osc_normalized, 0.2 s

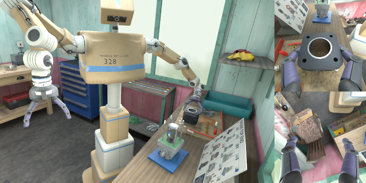R 373 -413 1170, 0 0 -100, 0 100 0, 126, tips 0 -74 146, 0 74 147. L 280 530 968, 45 -71 -54, -85 -53 -1, 98, tips 0 56 146, 0 -58 147. Base. Camera 1010 -381 1519, -81 46 -36, 48 88 6

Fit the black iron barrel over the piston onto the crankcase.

[0.000, 0.000, 0.000, 0.000, 0.000, 0.000, -1.00, 0.000, 0.000, 0.000, 0.000, 0.000, 0.000, 0.009, -0.015, 0.049, 0.000, 0.000, 0.000, -0.31, 0.000, 0.000, 0.000, 0.000, 0.000, 0.000, 0.000, 0.000, 0.000]
